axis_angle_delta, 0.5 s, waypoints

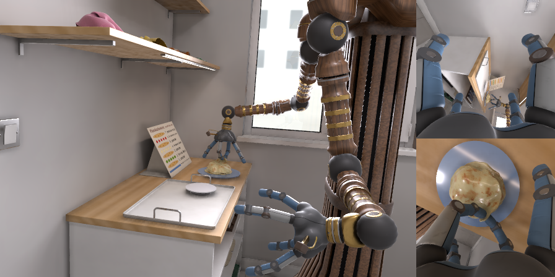R 514 -538 80, 4 14 -99, -30 -95 -14, 0, tips 0 -11 165, 127 0 172, 0 8 166, -136 0 166. L 239 560 143, 92 -31 -25, 39 62 68, 195, tips 0 110 179, 110 0 179, 0 -110 179, -110 0 179. Base. Camera 213 1417 512, 20 -97 -16, -98 -21 5

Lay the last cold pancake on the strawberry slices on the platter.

right position: -0.2 -0.5 -1.5; rotation: -0.88 -0.43 -0.20 0.2; thumb: 0.0 0.6 -0.4; index: 0.0 0.0 0.0; middle: 0.0 -0.8 -0.5; ring: 0.0 0.0 0.0
left position: 0.0 0.1 0.0; rotation: 0.02 -0.75 -0.66 0.1; middle: 0.0 0.0 0.0
base: 0.0 0.0 0.0
